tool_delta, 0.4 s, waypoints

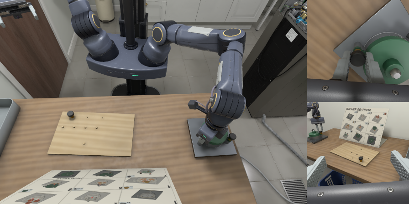R -521 411 669, 58 12 -81, -81 -4 -59, 110. L 218 600 259, 0 100 0, 66 0 75, 24. Base. Camera 1543, 4 82 57, 100 -5 0

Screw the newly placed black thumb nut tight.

R500500500 L499501500500500465515 B500500500
